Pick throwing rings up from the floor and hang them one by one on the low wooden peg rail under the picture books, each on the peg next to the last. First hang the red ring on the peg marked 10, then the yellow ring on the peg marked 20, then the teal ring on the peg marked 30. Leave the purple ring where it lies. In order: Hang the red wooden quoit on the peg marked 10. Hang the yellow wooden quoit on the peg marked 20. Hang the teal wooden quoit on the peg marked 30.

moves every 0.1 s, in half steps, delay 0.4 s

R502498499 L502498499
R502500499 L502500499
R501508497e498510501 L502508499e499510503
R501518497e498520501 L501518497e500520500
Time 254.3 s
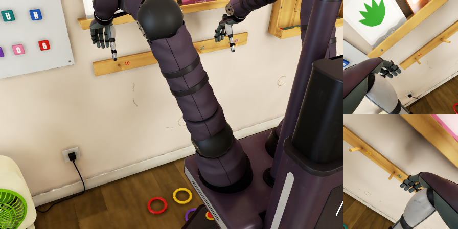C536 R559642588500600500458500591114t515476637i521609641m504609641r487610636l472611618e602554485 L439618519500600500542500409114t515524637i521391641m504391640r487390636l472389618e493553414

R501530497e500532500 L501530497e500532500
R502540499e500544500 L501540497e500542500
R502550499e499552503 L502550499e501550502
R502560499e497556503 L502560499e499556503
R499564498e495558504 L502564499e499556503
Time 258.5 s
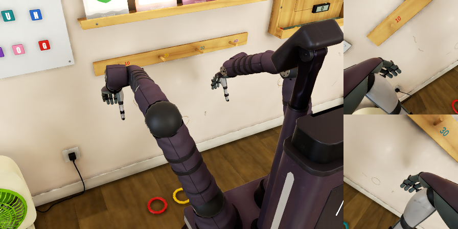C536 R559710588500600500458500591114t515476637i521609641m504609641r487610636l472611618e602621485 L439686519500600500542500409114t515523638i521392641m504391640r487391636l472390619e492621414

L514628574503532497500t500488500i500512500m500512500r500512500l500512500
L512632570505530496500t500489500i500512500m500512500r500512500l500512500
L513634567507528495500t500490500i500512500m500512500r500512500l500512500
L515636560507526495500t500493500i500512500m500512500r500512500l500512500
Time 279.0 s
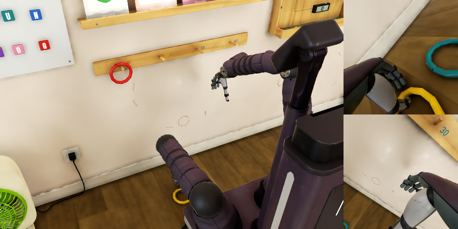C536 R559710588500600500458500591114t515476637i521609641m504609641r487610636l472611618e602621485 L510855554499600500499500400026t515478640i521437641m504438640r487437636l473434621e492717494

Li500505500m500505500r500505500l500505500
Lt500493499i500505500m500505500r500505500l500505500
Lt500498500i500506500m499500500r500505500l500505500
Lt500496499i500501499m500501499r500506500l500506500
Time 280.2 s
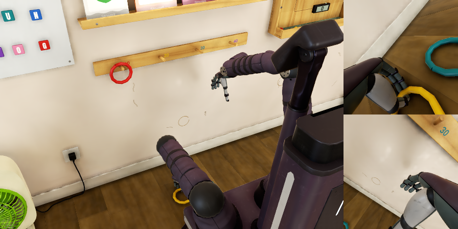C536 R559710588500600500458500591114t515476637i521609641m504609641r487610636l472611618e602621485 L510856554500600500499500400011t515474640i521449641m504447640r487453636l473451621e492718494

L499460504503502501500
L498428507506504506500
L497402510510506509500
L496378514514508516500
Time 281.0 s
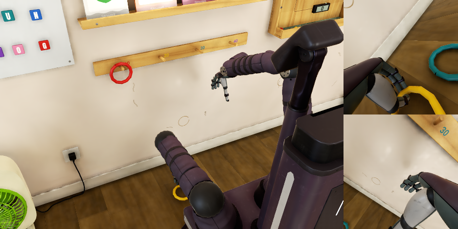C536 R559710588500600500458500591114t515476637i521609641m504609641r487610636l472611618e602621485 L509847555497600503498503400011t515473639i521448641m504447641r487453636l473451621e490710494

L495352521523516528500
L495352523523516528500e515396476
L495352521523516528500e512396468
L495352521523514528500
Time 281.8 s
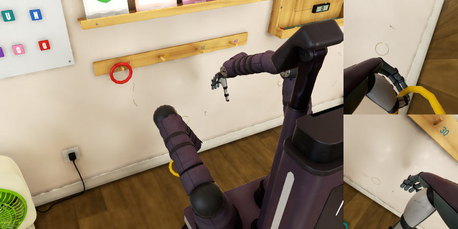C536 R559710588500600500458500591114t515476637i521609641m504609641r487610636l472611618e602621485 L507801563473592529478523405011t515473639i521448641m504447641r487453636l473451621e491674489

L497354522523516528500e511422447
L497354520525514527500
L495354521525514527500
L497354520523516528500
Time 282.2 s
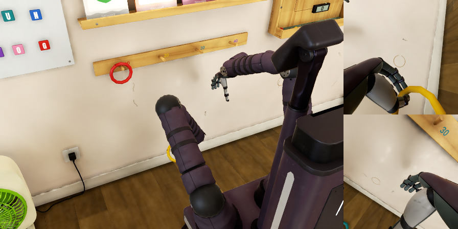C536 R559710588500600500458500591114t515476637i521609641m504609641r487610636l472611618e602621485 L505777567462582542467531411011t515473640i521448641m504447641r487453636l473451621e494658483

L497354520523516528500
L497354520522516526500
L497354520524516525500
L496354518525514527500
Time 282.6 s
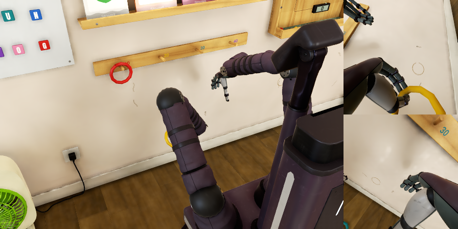C536 R559710588500600500458500591114t515476637i521609641m504609641r487610636l472611618e602621485 L504753572455570556454536419011t515473640i521448641m504447641r487453636l473451621e496646474

L496356518525514527500
L496354518523514528500
L496354518523516528500t500482495i499511495
L496354518523516528500
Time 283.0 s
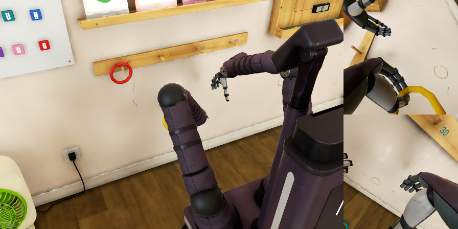C536 R559710588500600500458500591114t515476637i521609641m504609641r487610636l472611618e602621485 L503729576452555568442538428011t515473640i521448641m504447641r487453636l473451621e498636464

L496354518525516527500
L497354520525516527500
L496356518524514525500
L497368516521514524500
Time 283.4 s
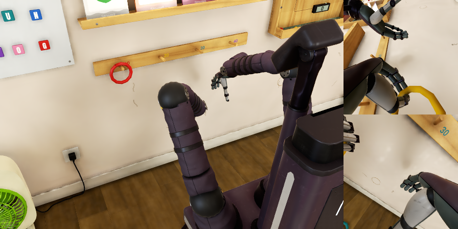C536 R559710588500600500458500591114t515476637i521609641m504609641r487610636l472611618e602621485 L503706580450538578431537438011t515473640i521448641m504447641r487453636l473451621e499629455

L496384514518512521500
L498408511515510518500
L499430509511508513500
L499456504
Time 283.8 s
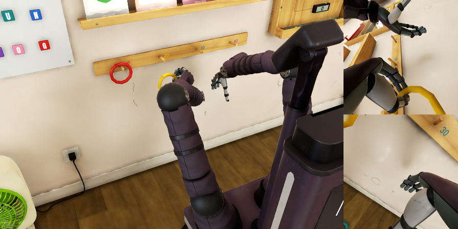C536 R559710588500600500458500591114t515476637i521609641m504609641r487610636l472611618e602621485 L502682584453520586420533449011t515473640i521448641m504447641r487453636l473451621e498626447

L500474500506502504500
hold
hold
hold
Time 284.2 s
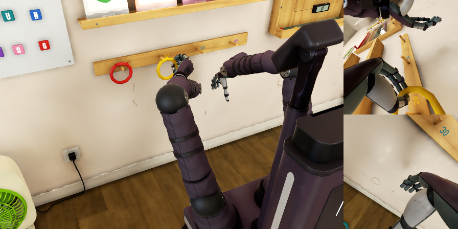C536 R559710588500600500458500591114t515476637i521609641m504609641r487610636l472611618e602621485 L502665586457508590414528457011t515473640i521448641m504447641r487453636l473451621e498624443

hold
L494502513t500482495m501508496
L487504528
L478508546
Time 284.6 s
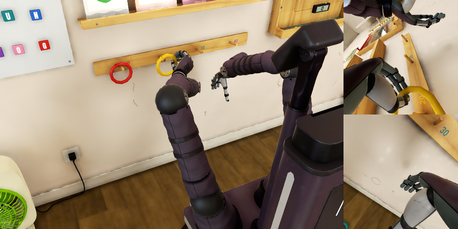C536 R559710588500600500458500591114t515476637i521609641m504609641r487610636l472611618e602621485 L502662586458505591413528458011t515473640i521448641m504447641r487453636l473451621e498624442

L473508554e485528548
L470512559
L471514557
L476520547
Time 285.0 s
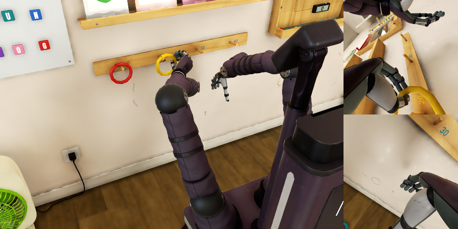C536 R559710588500600500458500591114t515476637i521609641m504609641r487610636l472611618e602621485 L501662589458505591413528458011t515473640i521448641m504447641r487453636l473451621e497625444

L484524533
L490526520
L495524510
hold
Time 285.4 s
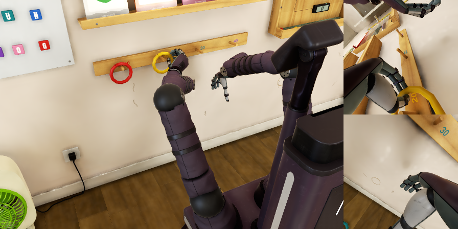C536 R559710588500600500458500591114t515476637i521609641m504609641r487610636l472611618e602621485 L496665598458505590414528458011t515473640i521448641m504447641r487453636l473451621e495629451

L500506500
hold
hold
hold
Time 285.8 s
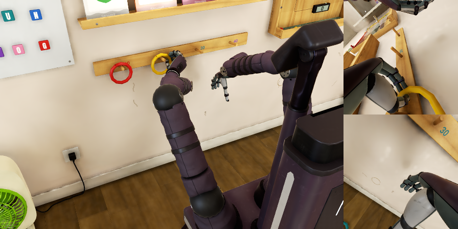C536 R559710588500600500458500591114t515476637i521609641m504609641r487610636l472611618e602621485 L495669602458505590414528458011t515473640i521448641m504447641r487453636l473451621e494632456

Lt500491498i499505498m500504498
Lt501500500i500500501m500501500
Lt500502500i500498500m500498500r500498500l500498500
Lt500504500i500496500m500496500r500495500l500495500
Lt500506499i500490499m500491499r501491499l500487500
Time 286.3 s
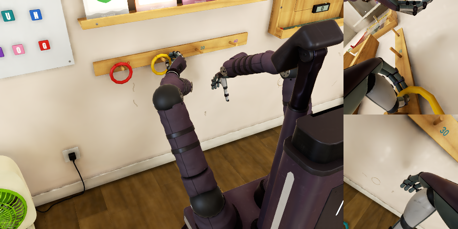C536 R559710588500600500458500591114t515476637i521609641m504609641r487610636l472611618e602621485 L495669602458505591413528458011t515473640i521448641m504447641r487453636l473451621e494633457

Lt500504500r500491499l500490500
Lt501500500i500495500m500496500r500490500l500492500
Lt500498500l500495500
Lr500496501l500497500
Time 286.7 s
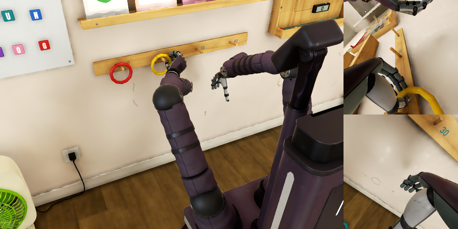C536 R559710588500600500458500591114t515476637i521609641m504609641r487610636l472611618e602621485 L495669602458505591413528458016t515476640i521446641m504445641r487451636l473449621e494633457

Lt500499500
hold
hold
R487518505501492497500t500510502i500488500m500488500r500488500l501491503 L510496480t500504500i500495500m500495500r500495500l500495500
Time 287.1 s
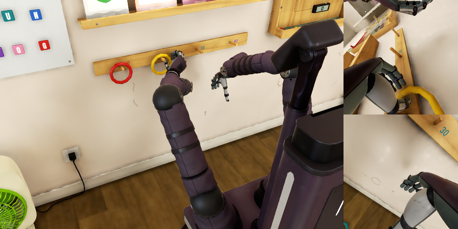C536 R559710588500600500458500591114t515476637i521609641m504609641r487610636l472611618e602621485 L495669602458505591413528458026t515479640i521438641m504438640r488439636l473437621e494633457

R474542511504484492500t500511502l501490503 L519492457
R457578517504474488500t500512502i500489500m500488500r500488500l500488501 L529488428t500504500
R450604520505468485500t500513500i500488500m500488500r500488500l500489500 L528488407
R445624519504464488500t500512500i500488500m500488500r500488500l500490499 L509496395
R449634518505464490500t500511500i500488500m500488500r500488500l500489500 L481504392
R454638514504466492500t500512500i500488500m500488500r500488500l500489500 L447514400
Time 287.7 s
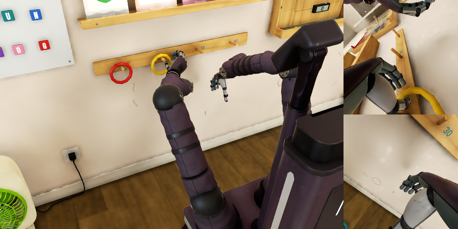C536 R557712589501600501455500589101t515484639i521599641m504600641r487600636l473603621e601622487 L496669600458505591413528458031t515481640i521435641m504435641r488434636l473432621e495631455

R458640508502468493500t500511500i500488500m500488500r500488500l500488500 L428522411
R463642503501472496500t500509500i500488500m500488500r500488500l500488500 L422524424
R466644499499474498500t500506500i500489500m500489500r500489500l500488500 L426522435
R472644493500476500500t500505500i500495500m500495500r500495500l500495500 L439518449
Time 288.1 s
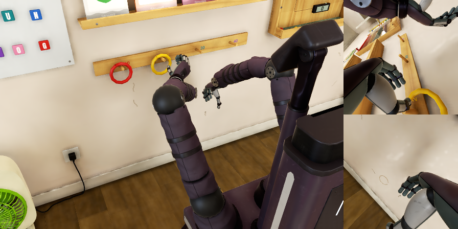C536 R550730593509600504439502580072t515498640i521586641m504586641r488586636l473589621e593629498 L498668585458504591413528458034t515482640i521433641m504434641r488433636l473431621e495625443

R475644490499478503500t500505500i500496500m500496500r500496500l500496500 L455512463
R478644485499480504500t500498500i500499500m500499500 L472506476
R480644480499482504500t500503499i500494499m500496499
R484644474499484504500t500504500i500499500m500499500
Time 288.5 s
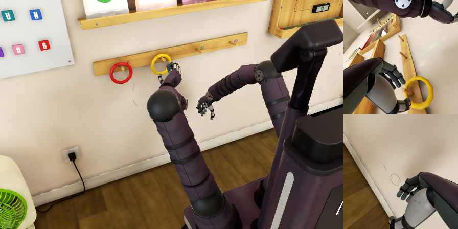C536 R543753594512599506427505568045t515510640i521570641m504571641r488571636l473574621e588640510 L487672572458505591413528458034t515482640i521433641m504434641r488433636l473431621e492624433

R487642469498488507500t500511499i500495499m500497499 L499500498
R488642466498490507500t500502500i500502500m500501500
R488640462498492507500
R491638457499494509500
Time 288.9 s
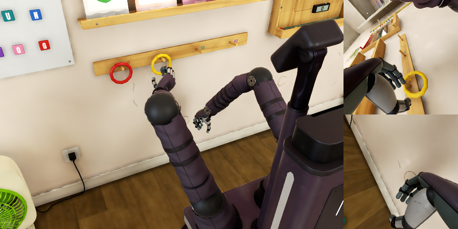C536 R539776592511599506420505559039t515513640i521566641m504567640r488567636l473570621e585652520 L481674567458505591413528458034t515482640i521433641m504434641r488433636l473431621e491623430

R494638453499498509500
R496636448499502509500
R495634444499504509500
R497632439496508508500
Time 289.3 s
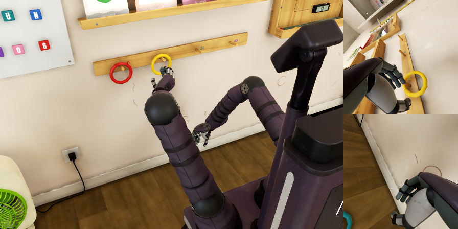C536 R537799587507600506416503554032t515519639i521565640m504566640r488567636l473570621e582667528 L481674567458505591413528458034t515482640i521433641m504434641r488433636l473431621e491623430

R501630438496512506500
R502618440496516506500
R505602443495518504500
R505580454496516501500
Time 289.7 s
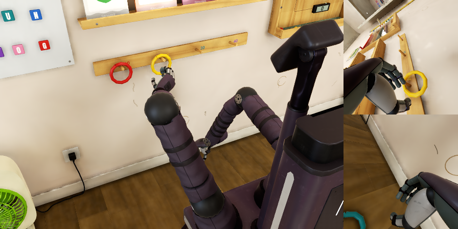C536 R536821580503600505416500554034t515518639i521566640m504566640r488567636l473570621e578683532 L481674567458505591413528458034t515482640i521433641m504434641r488433636l473431621e491623430

R506560464496512499500
R503536478498508501500
hold
R501504497500502500500
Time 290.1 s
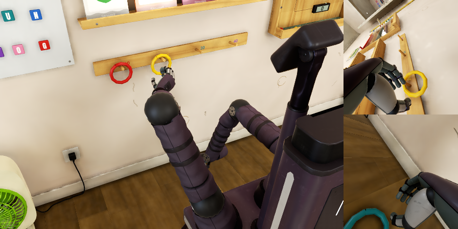C536 R536841570500600502420499560034t515518639i521566640m504566640r488567636l473570621e573699532 L481674567458505591413528458034t515482640i521433641m504434641r488433636l473431621e491623430

hold
hold
hold
hold
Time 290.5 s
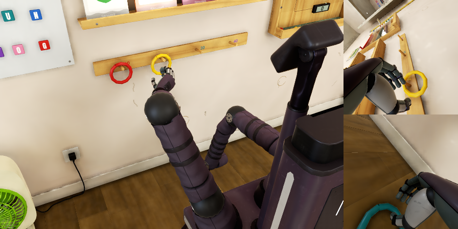C536 R536849565500600500424500565034t515518639i521566640m504566640r488567636l473570621e571706531 L481674567458505591413528458034t515482640i521433641m504434641r488433636l473431621e491623430

hold
hold
R500496500
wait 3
R502514499
R504528499
R504536499
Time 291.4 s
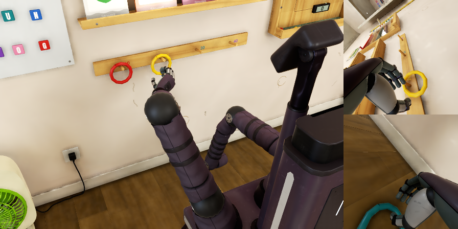C536 R536849565500600500424500565034t515518639i521566640m504566640r488567636l473570621e570706531 L481674567458505591413528458034t515482640i521433641m504434641r488433636l473431621e491624430

R502532499t500505500i500496500m500496500r500495500l500495500
R500522500
R500514500i500496500m500496500r500495500l500495500
R500506500t500504500i500496500m500496500r500495500l500495500
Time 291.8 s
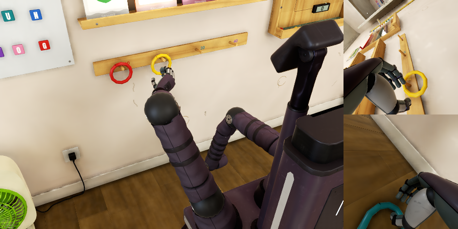C536 R537852565500600500424500565034t515518639i521566640m504566640r488567636l473570621e570707531 L481674567458505591413528458034t515482640i521433641m504434641r488433636l473431621e491624430

Ri500496500m500496500r500495500l500495500
Rt500503500i500496500m500496500r500495500l500495500
Rt500504500i500496500m500496500r500495500l500495500
Rt500504500i500496500m500496500r500495500l500495500
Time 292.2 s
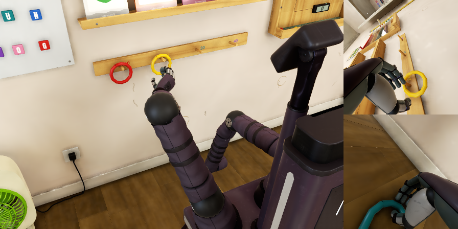C536 R537855565500600500424500565025t515522639i521562640m504562640r488562636l473564621e571712531 L481674567458505591413528458034t515482640i521433641m504434641r488433636l473431621e491624430

Rt500505500i500496500m500495500r500495500l500495500
Rt500506500i500495500m500495500r500495500l500495500
Rt500506500i500495500m500495500r500495500l500495500
Rt500502499i500495500m500501500r500495500l500495500
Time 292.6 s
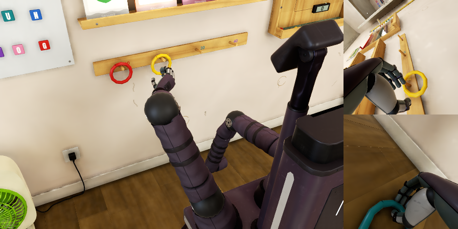C536 R537856565500600500424500565018t515524640i521557640m504557640r487555636l473558621e571712531 L481674567458505591413528458034t515482640i521433641m504434641r488433636l473431621e491623430

Rt500507498i500499499m500499499r500499500l500498500
Rt501515496i499496497m500497498
Rt501522494i499493496m500495498r500501500
Rt502521494i499491496
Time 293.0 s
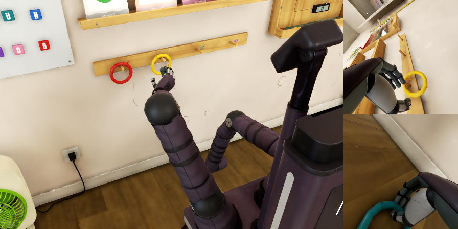C536 R537855565500600500424501565013t515524641i521552641m504553641r487549636l473551621e571712531 L481674567458505591413528458034t515482640i521433641m504434641r488433636l473431621e491624430

Rm500494498
R498496501
R498482501m501494497
R499460503504498501500t501518495i499490496
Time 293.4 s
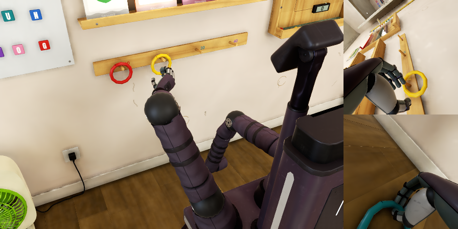C536 R537856565500600500424500565011t515527639i521552640m504554641r487548636l473550621e571712531 L481674567458505591413528458034t515482640i521433641m504434641r488433636l473431621e491624430

R498428507509496501500
R498402513515494501500
R499378520522490501500
R498364524528488501500
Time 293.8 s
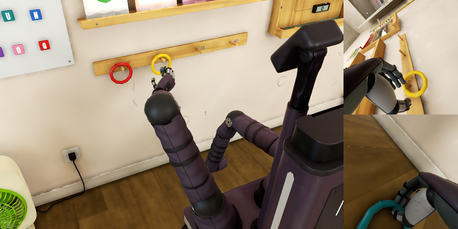C536 R537855565500600500424500565011t515527639i521553640m504554641r487548636l473550621e571712531 L481674567458505591413528458034t515482640i521433641m504434641r488433636l473431621e491624430

R497356527532486499500e481384471
R496354529535486498500
R495354527536484500500
R496354529536484500500
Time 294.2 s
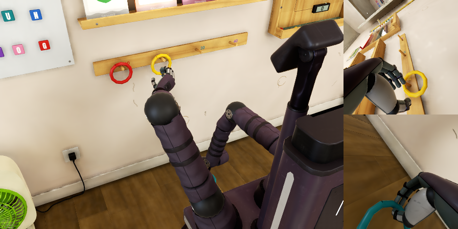C536 R536839568499600509421494561011t515527639i521553640m505554640r487548636l473550621e570699530 L481674567458505591413528458034t515482640i521433641m504434641r488433636l473431621e491624430

R495354527536484500500
R495354527536484500500
R494354525536484500500
R494354525536484500500
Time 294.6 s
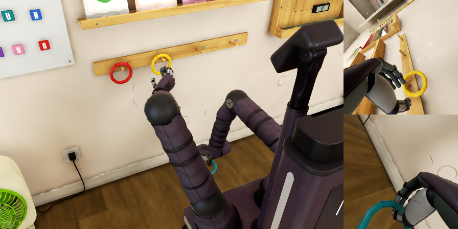C536 R535816573498596528417483552011t515527639i521553640m505554640r487548636l473550621e567681525 L481674567458505591413528458034t515482640i521433641m504434641r488433636l473431621e491624430

R494354525536484500500
R494354525534486501500
R494354525534486501500
R494354524534484501500e531424451
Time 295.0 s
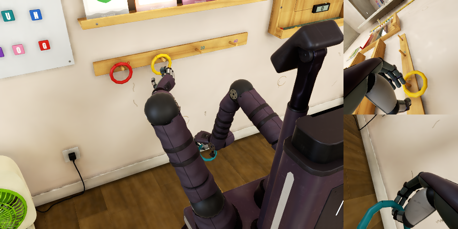C536 R534792579494589546412474540011t515527639i521553640m505554640r487548636l473550621e569664519 L481674567458505591413528458034t515482640i521433641m504434641r488433636l473431621e491624430

R495356523536484500500e536428451
R495356521536484500500e540432452
R495354521536486500500
R495354521536486500500
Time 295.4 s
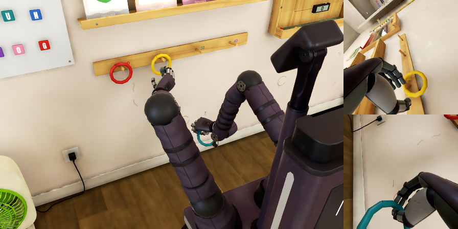C536 R533768584490578562410467527011t515527639i521553640m505554640r487548636l473550621e573650512 L481674567458505591413528458034t515482640i521433641m504434641r488433636l473431621e491624430

R495354521536484500500
R495354521534484501500
R496354518534484501500
R496354518534484501500
